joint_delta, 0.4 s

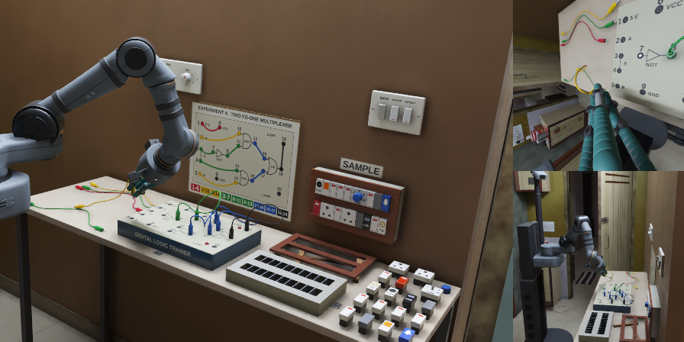R joints 12 39 46 115 26 73 -148, 499 -90 147, 25 72 -65, 68 -61 -41, 15. Torso joints 773. Base. Camera -688 -1132 682, 84 46 -28, 49 -87 7

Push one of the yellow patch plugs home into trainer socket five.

R499506588470533461456485 B500500500
